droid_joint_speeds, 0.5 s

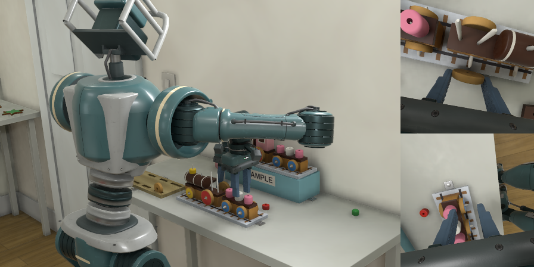R joints 84 58 -99 137 -102 83 -4, 296 -191 112, -1 0 -100, -99 10 1, 35. L joints 75 5 -95 73 91 -87 -117, 414 -32 47, -26 2 -96, 10 100 0, 52. Torso joints 429. Base. Camera -914 -1175 762, 70 66 -29, 67 -74 -6

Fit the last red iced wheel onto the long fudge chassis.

[0.00, 0.00, 0.00, 0.00, 0.00, 0.00, 0.00, 0.68, -0.02, 0.04, 0.00, 0.13, -0.01, 0.01, 0.10, 0.55, 0.000, 0.000, 0.000, 0.000]
